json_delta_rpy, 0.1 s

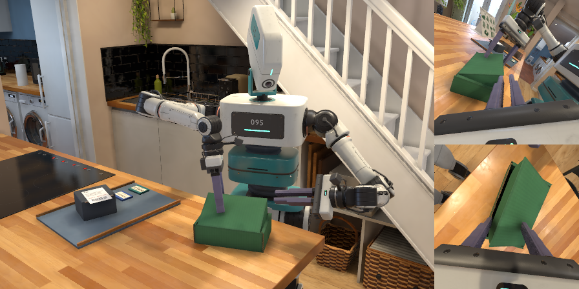R 472 -34 1026, 14 17 -97, 94 28 19, 77. L 434 145 1061, -13 -97 -19, -78 -2 63, 15. Base. Camera 1602 373 1608, -90 -33 -30, -34 94 -2

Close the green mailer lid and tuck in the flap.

{"right": {"position": {"x": -1.6, "y": 0.0, "z": -2.6}, "rotation": {"roll": -1.0, "pitch": 3.7, "yaw": -0.1}}, "left": {"position": {"x": 1.5, "y": -0.9, "z": 2.2}, "rotation": {"roll": 1.8, "pitch": -2.1, "yaw": -2.0}, "grip": 0.26}}
